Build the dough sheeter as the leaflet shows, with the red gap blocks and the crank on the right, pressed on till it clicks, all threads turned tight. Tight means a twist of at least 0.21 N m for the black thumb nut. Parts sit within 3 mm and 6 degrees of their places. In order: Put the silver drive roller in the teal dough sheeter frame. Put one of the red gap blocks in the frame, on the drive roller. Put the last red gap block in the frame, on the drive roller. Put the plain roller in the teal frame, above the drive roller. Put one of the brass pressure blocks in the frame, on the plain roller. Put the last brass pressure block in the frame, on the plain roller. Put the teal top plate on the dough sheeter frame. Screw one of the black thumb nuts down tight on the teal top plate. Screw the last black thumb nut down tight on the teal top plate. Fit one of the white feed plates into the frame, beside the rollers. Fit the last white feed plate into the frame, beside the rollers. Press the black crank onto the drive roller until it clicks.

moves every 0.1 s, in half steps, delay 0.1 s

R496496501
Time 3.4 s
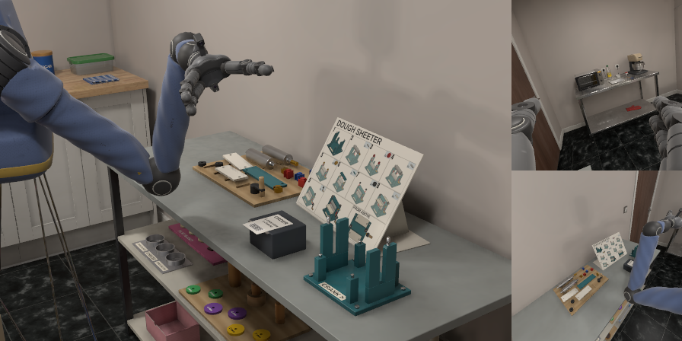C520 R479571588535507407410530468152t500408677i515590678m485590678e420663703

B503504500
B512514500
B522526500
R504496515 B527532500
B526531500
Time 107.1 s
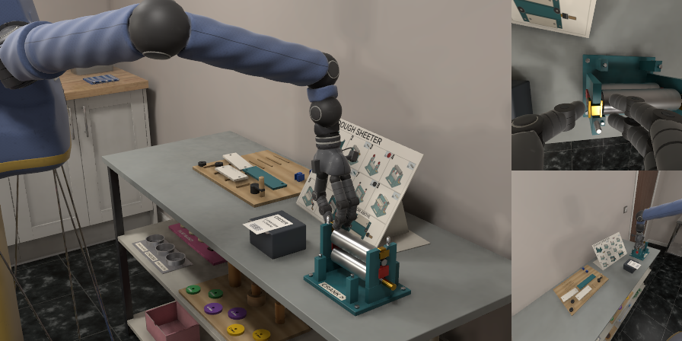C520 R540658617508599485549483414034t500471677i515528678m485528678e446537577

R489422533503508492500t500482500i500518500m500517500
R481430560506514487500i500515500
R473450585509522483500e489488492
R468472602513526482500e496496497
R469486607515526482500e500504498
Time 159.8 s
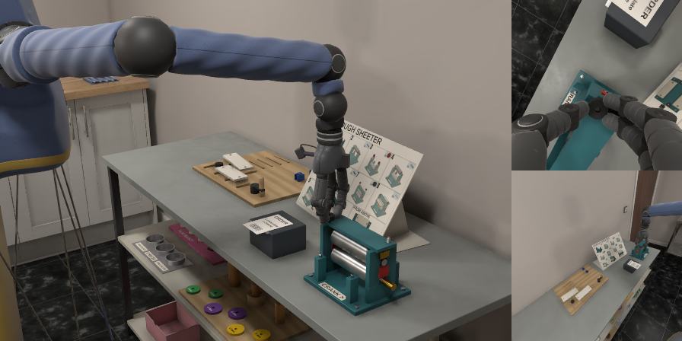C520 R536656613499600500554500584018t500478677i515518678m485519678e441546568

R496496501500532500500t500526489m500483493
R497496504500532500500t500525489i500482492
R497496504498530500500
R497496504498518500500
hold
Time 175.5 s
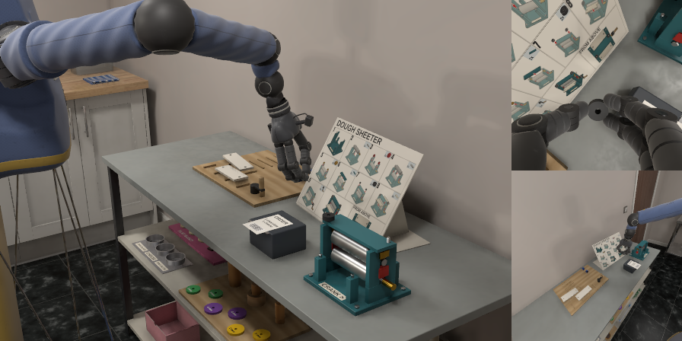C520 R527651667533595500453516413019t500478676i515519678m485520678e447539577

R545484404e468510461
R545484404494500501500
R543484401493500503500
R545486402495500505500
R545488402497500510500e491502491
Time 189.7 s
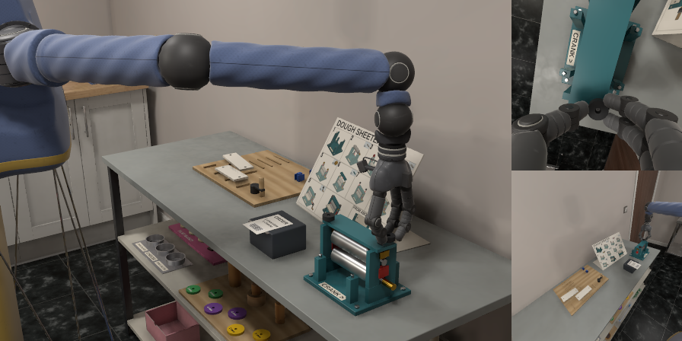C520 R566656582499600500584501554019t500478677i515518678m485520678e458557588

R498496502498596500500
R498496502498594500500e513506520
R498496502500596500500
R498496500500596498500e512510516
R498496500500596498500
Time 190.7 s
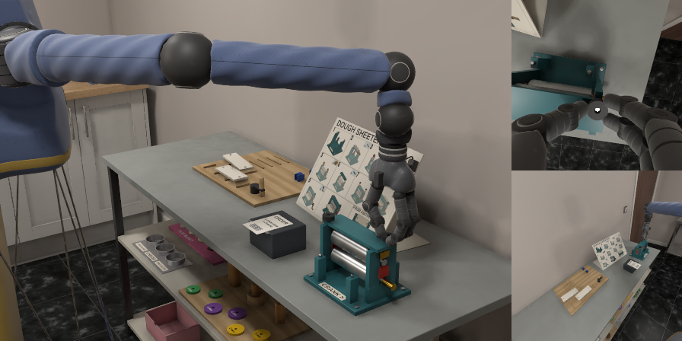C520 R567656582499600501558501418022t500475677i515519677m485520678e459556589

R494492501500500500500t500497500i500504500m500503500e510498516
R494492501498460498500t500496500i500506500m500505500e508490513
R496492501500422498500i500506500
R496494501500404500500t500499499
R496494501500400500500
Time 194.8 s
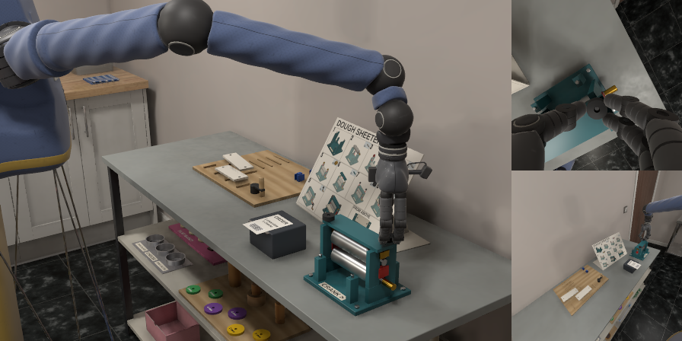C520 R567656582500600501492501400023t500474677i515519678m485520678e458540593

R496498501500600500500t500511497i500495497m500491497
R498496502500608500500t500512496i500492497m500490497
R498496502500608500500
R496498501498608500500m500490497
R496496501498606500500
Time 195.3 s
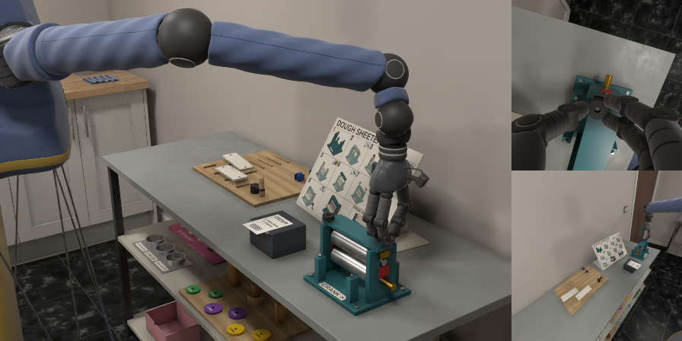C520 R567656582500600501415501447019t500477676i515519677m485519678e458547590

R496496501500604500500
R496496501500602500500
R496496501500602500500
R496496501500602500500e514524516
R496498501500602500500
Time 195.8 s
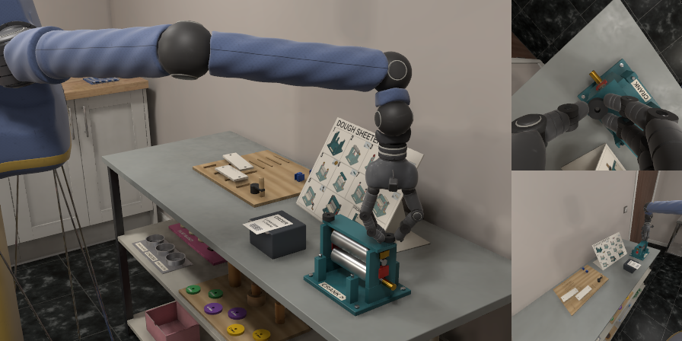C520 R567656582500600500408500538019t500477676i515519677m485518678e458552588

R496496501500602500500
R496496501500602500500
R496498501500602500500
R496498501498598500500
R496496501498598500500e513516518
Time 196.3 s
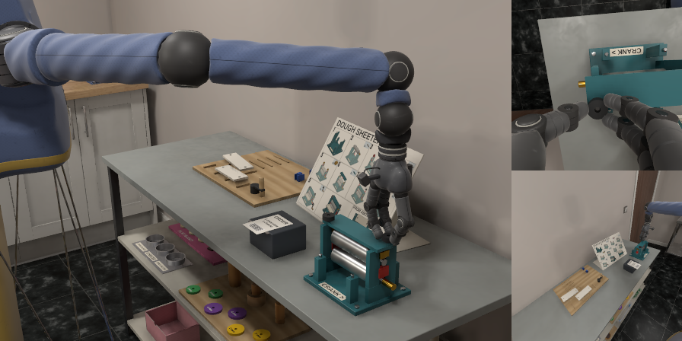C520 R567656582500600500477500597019t500477676i515519677m485518678e458557588

R496496501500598500500e515504523
R496498501500598500500
R496496501500596500500e513508520
R496496501500598500500
R496496501500598500500e513510518
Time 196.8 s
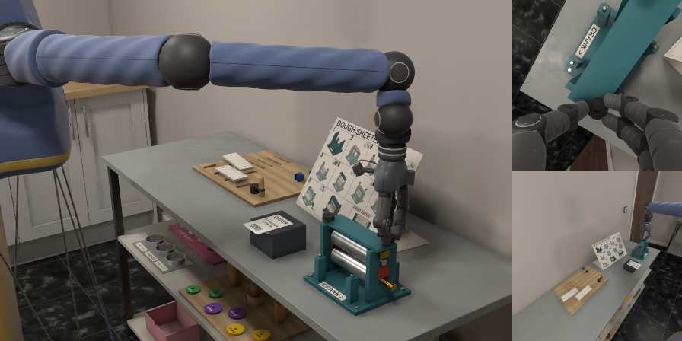C520 R566656582500600500562500579019t500477676i515519677m485518678e458557588

R495498503500598500500e513506518
R495496503500596500500
R495496503500596500500e513508520
R496498501500598500500
R496496501500598500500e513506520
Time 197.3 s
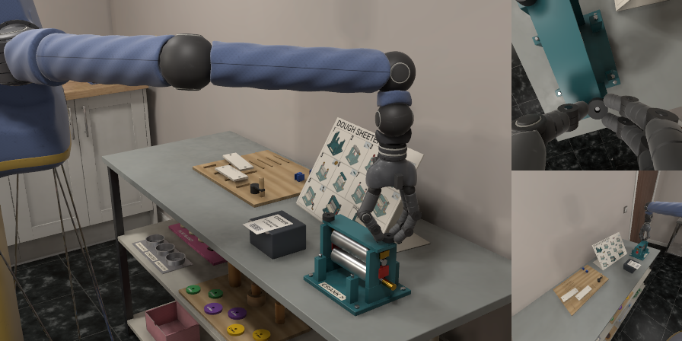C520 R566656582499600500600501500019t500477676i515519677m485518678e458557589

R496498501500598500500
R495496503498596500500e510506514
R496498501498594500500t500508497i500494498m500492497
R496496501500566500500t500503499i500498499m500497499e511502518
R496496501500534498500t500499500i500501500m500501500
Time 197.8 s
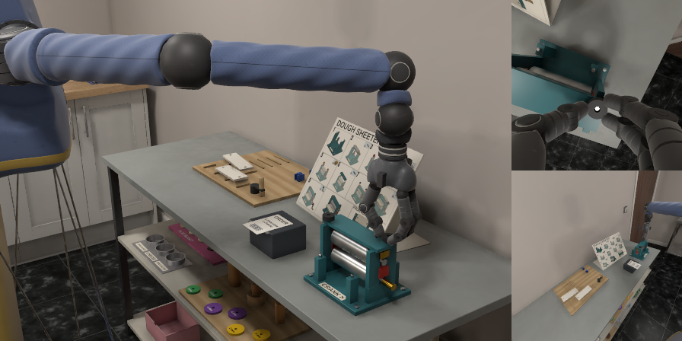C520 R566656582499600500564501424019t500477676i515518677m485518678e458557589

R495494503500514500500t500498500i500502500m500502500
R496492501500506500500t500497500i500504500m500503500e513498520
R495492503500468500500t500497500i500504500m500504500e513494520
R496492501500426500500m500503500e509490518
R495496503500402500500t500499500i500503500m500505500
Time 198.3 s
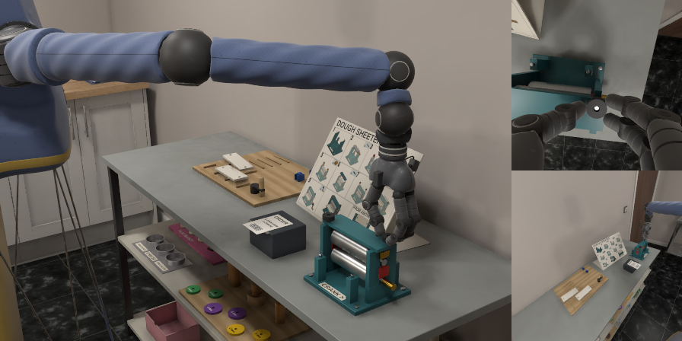C520 R566655582499600500570501428027t500473676i515523677m485522678e458553589

R496496501500398500500t500501500
R496496501500398500500i500502501
R494496499500398500500t500500501
R494496501500400500500e511488520
R496496501500406500500
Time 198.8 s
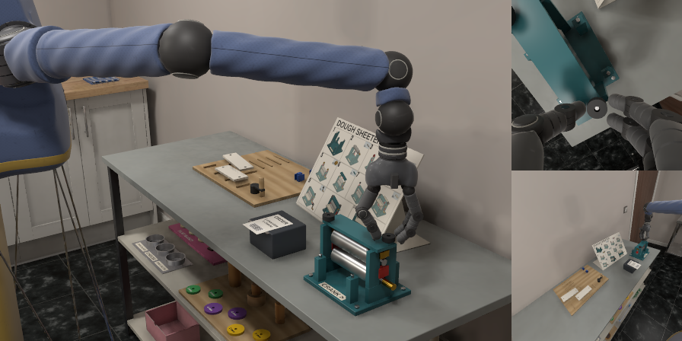C520 R566656582499600500599501514031t500473677i515526678m485526678e458549589

R498492502500410500500
R496496501500408500500
R496496501500400500500
R496496501500394500500
R498494502500392500500
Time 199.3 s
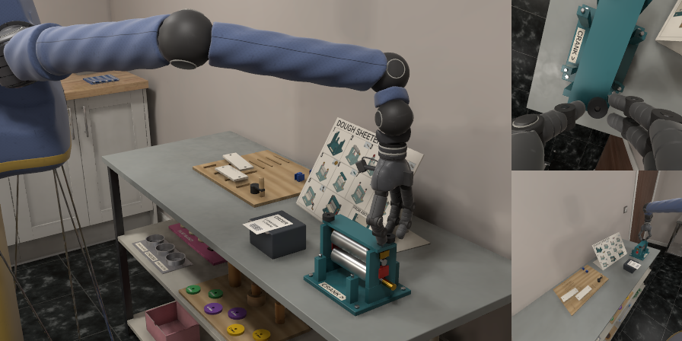C520 R566656582499600500551501586031t500472677i515526678m485526678e458544591

R498496502500394500500
R496496501500394500500
R496496501500394498500e509482520
R497496504500398498500
R497494504500402500500
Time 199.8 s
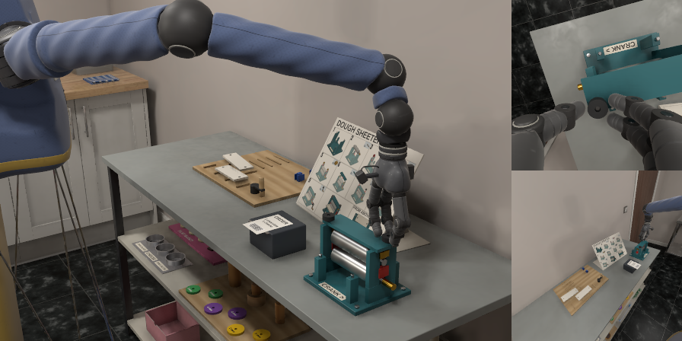C520 R567656582500600500457500590031t500472677i515526678m485526678e458537593

R495494503500402500500
R496496499500402500500
R496496499500402498500
R498496502500404498500
R495496503500402500500
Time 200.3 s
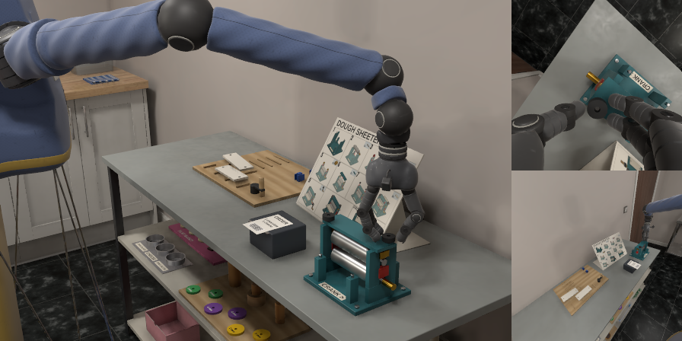C520 R567655582501600500402500521031t500472677i515526678m485526678e458537593

R495498503500402500500
R495498503500402500500
R496498501500402500500
R496498501500408500500t500505500i500496500m500496500
R496498501500444498500t500506500i500494500m500495500e511526506
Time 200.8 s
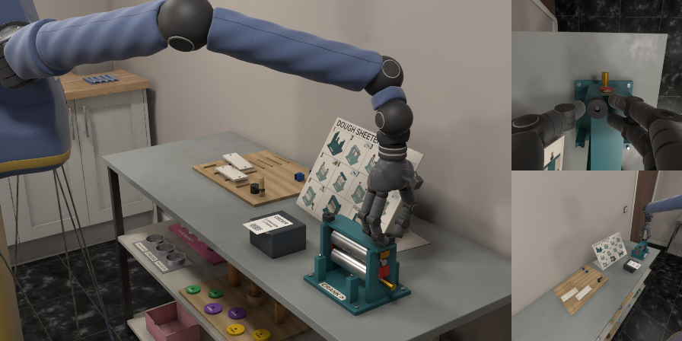C520 R567656582500600501423500436031t500472677i515526678m485526678e458537594

R495496503500484498500t500506500m500495500
R496496501500502500500t500501500i500494500m500495500
R496496501t500500499i500494500m500495500
Ri500499500m500494500
Rt500508498i500497499m500498499
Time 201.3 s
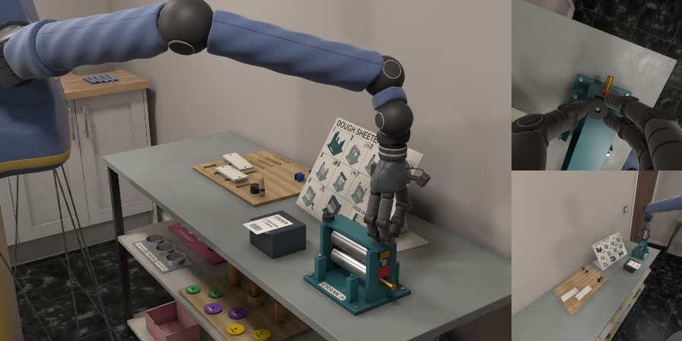C520 R567656582500600501433500426022t500475677i515519679m485519679e458539593

R495496503500506500500t500513496i500495497m500496497
R496496501500538500500t500515496i500492497m500494497
R496496501500576500500m500493497
R496496499498598500500t500513495i500491496m500492497
R494496501498602500500
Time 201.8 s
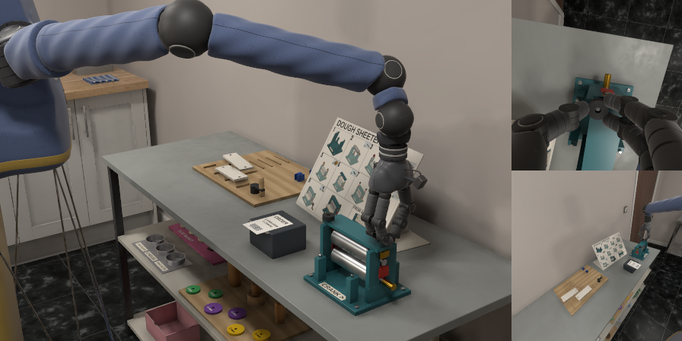C520 R567656582500600500407500463019t500478677i515519678m485520678e458542591

R494496501500602500500m500491497
R494496501500600500500i500491497
R496496501500602500500
R495496503500602500500
R495496503500600500500
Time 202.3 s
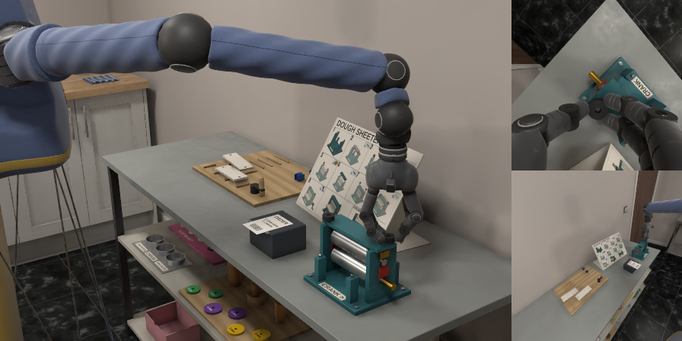C520 R567656582500600500411500546019t500478677i515519678m485519678e458549589

R496496501500600500500
R495496503500600500500e514526516
R495496503500600500500
R495496503500600500500
R495496503500602500500
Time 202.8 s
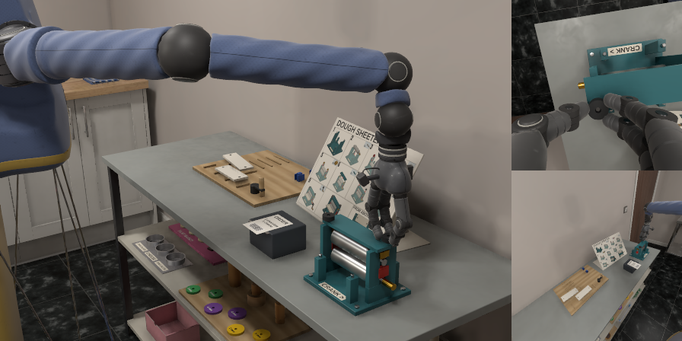C520 R567656582500600500492500600019t500478677i515519678m485519678e458554588

R495496503500602500500
R497496504500600500500e513518518
R497496504500592500500e513504520
R497496504500578500500e513490522
R497496504500548500500
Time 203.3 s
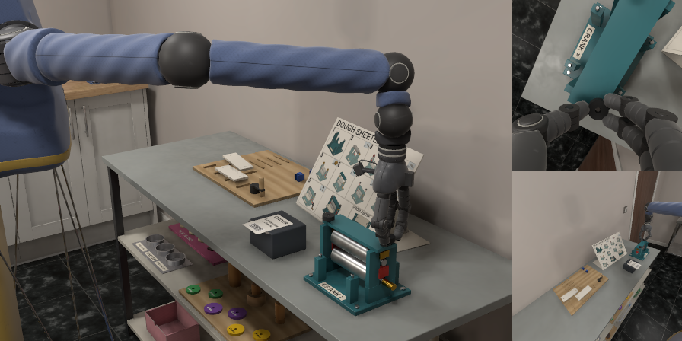C520 R566656582500600500566500575019t500478677i515519678m485519678e458555588

hold
hold
hold
R496496501500500500500
hold
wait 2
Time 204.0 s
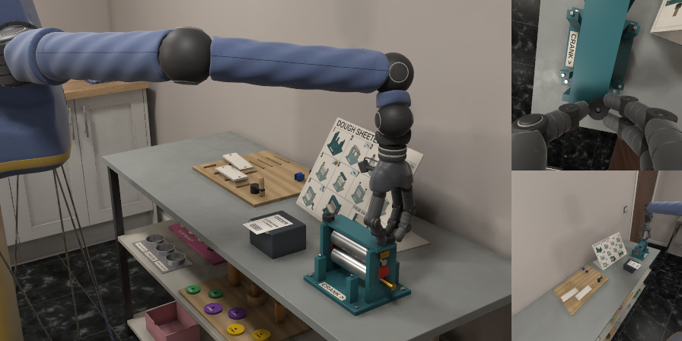C520 R566656582499600500576500565018t500478677i515519678m485519678e458554589

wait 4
R498496502500504500500t500509497i500493498m500494498
R498496502498510500500t500503499i500498499m500498499
R498496502498512498500t500499500i500501500m500501500e513502518
R498496502t500498500i500502500m500502500
R498494502500488500500t500497500i500504500m500504500
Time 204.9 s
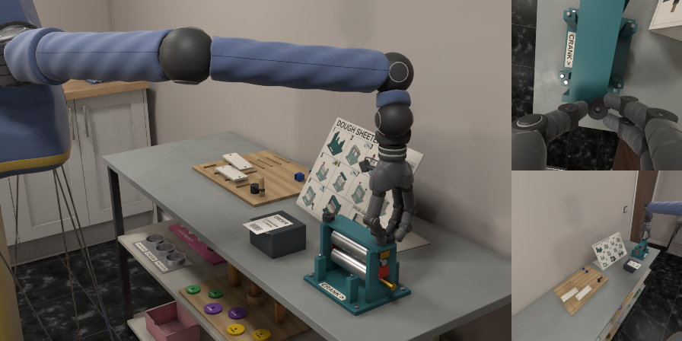C520 R566656582500600500580501560021t500476677i515520678m485520678e458553588

R496494501500472500500t500501499i500499500m500497500
Ri500499500
R496496501500498500500t500501499i500500501
Ri500501500m500496500
Rt500504499i500497499m500498499
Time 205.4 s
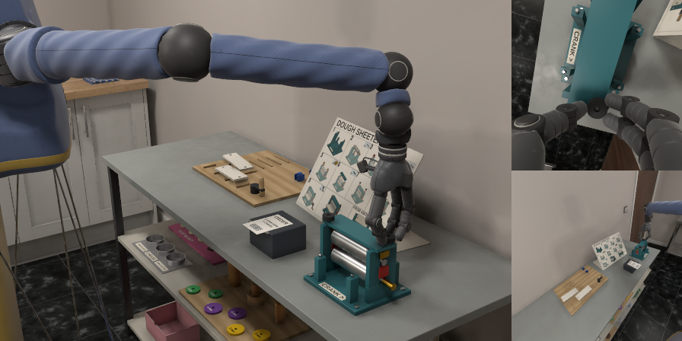C520 R567656582500600500573501569023t500474677i515521679m485519678e458553589

Rt500509497i500493497m500496498
Rt500508498i500494498m500497499
R494494501500504500500m500497499
R496494501500518500500t500511497i500492498m500493498e511508518
R495496503500532500500t500516494i500488496m500489496
R495494503500538500500m500488496
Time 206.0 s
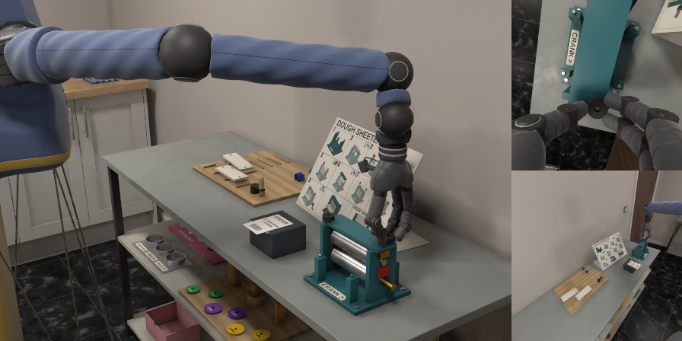C520 R566656582499600500581501559019t500477676i515519678m485518678e458553589

R495494503500538500500e511500518
R495494503500540500500
R495494503498540500500t500518493i500487495m500487495
R496496501500540500500t500520492i500486495m500485494
R496494501500540498500t500522491i500484494m500483493
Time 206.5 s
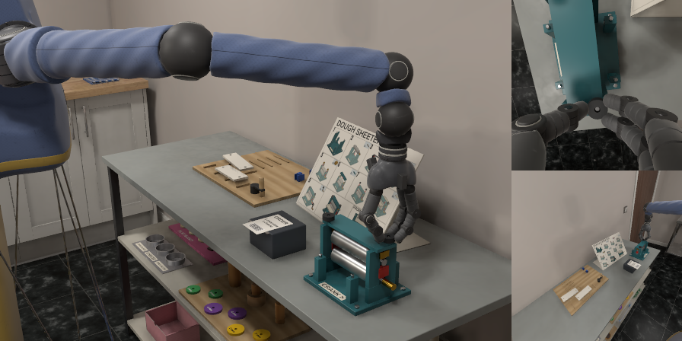C520 R566656582499600499595501530018t500477676i515518677m485518678e459552589

R496496501500540498500e512504516
R496496501500536500500
R495494503500524500500
hold
hold
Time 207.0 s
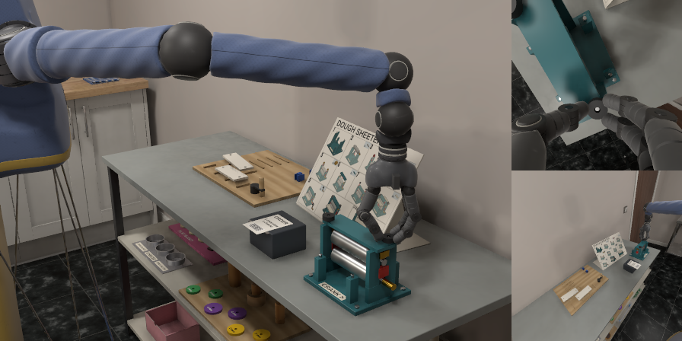C520 R566656582499600500600501502017t500478676i515518677m485518678e458552589

hold
hold
R496496501500516500500
R496496501500532500500
R496496501498540498500e510508514
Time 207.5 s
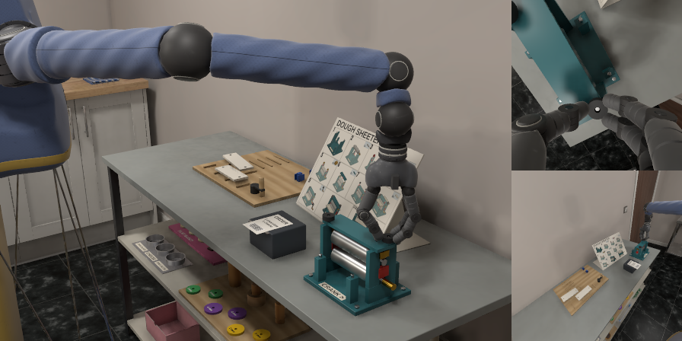C520 R566656582499600500600501492017t500478676i515517677m485518678e459553589

R496496501498536498500
R496494501500524500500
R496496501
Rm500482492
hold
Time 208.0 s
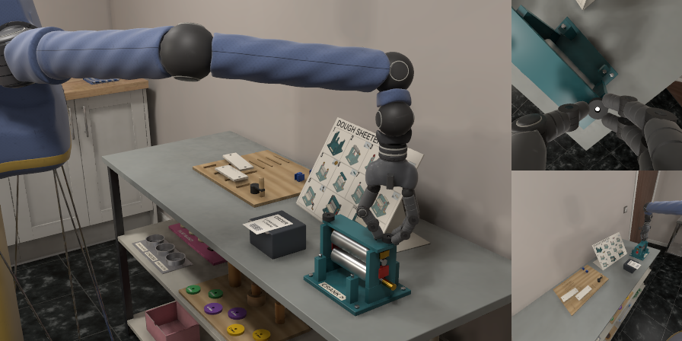C520 R566656582499600500597501475017t500478676i515517677m485518678e459552590

Rt500516494i500489496m500486495
Rt500505498i500496498m500495498
Rt500499500i500501500m500501500
Rt500498500i500502500m500502500
Rt500497500i500503500m500503500
Rt500496500i500504500m500503500
Rt500493500i500510500m500507500
Rt500495500
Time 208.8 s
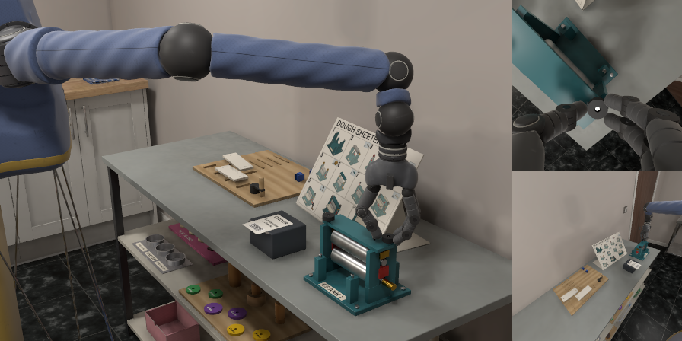C520 R566656582499600500597501474026t500473676i515521678m485523678e458552589

Rt500498500i500506500
hold
R495492503
R495472503
R493454505500498498500t500495500i500505500m500505500e503478509
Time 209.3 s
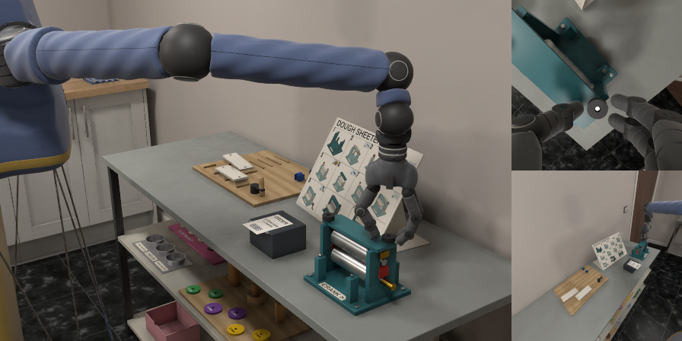C520 R566655582499600500597501474036t500470676i515529678m485528678e458551589

R478452527497490493500t500487500i500513500m500514500e474470470
R460460550496484489500t500479500i500521500m500521500
R447476569494478487500t500474500i500525500m500526500
R443490580494472485500t500473500i500528500m500528499
R440498590495468483500t500474500i500528500m500528499
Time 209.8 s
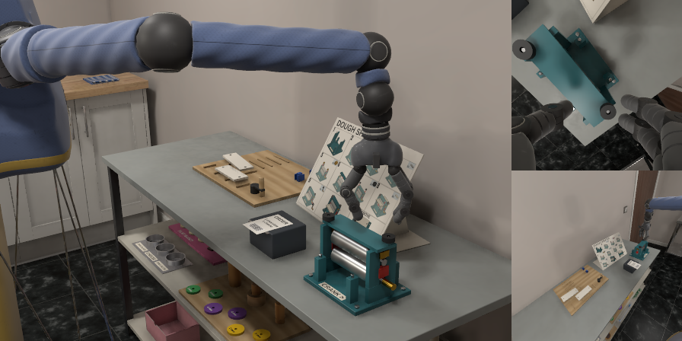C520 R558646593508600496599492488083t500446676i515551678m485551679e444545572

R437502595494468485500t500476501i500528500m500528500e453508450
R436504599494468485500t500475500i500521500m500521500e465506464
R436506599492466487500t500485500i500512500e474508474
R436508597494466487500i500508499m500508499e481510481
R436508599494466489500t500495499m500505500e488508488
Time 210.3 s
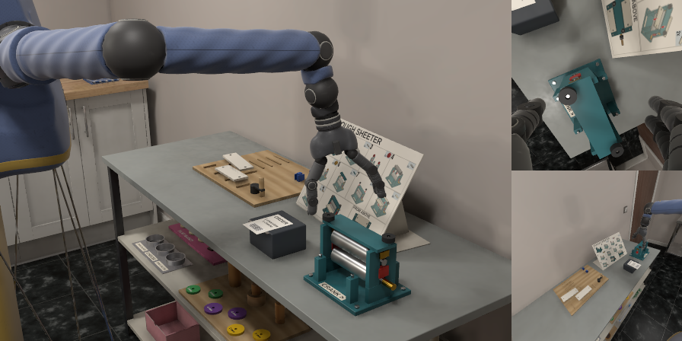C520 R541648621526596494595476522152t500412677i515586678m485586678e434547562

R438508600493468491500t500497500e498504498
R440508598495468493500t500498500e505500505
R442508600494468497500i500501500
R444510601494468499500
R446510601496466501500
